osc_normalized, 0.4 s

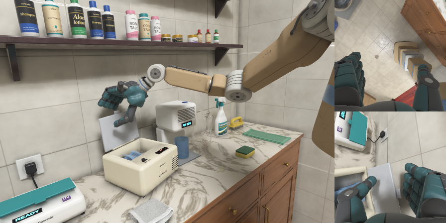R 703 -552 1145, 78 -5 -62, 50 -54 67, 80, tips 0 -54 180, 43 51 184, 14 51 184, -14 51 184, -43 51 184. L 284 335 1287, 0 0 -100, 0 -100 0, 156, tips 0 97 180, 43 -93 183, 14 -93 183, -14 -93 183, -43 -93 183. Camera 378 278 1339, 10 -97 -23, -99 -9 -5

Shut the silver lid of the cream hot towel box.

[0.036, -0.037, -0.197, 0.000, 0.000, 0.000, -0.03, 0.000, 0.000, 0.000, 0.000, 0.000, 0.000, 0.000, 0.000, 0.000, 0.000, 0.000, 0.000, 0.000, 0.000, 0.000, -0.004, -0.001, 0.001, 0.000, 0.000, 0.000, -1.00, 0.000, 0.000, 0.000, 0.000, 0.000, 0.000, 0.000, 0.000, 0.000, 0.000, 0.000, 0.000, 0.000, 0.000, 0.000]
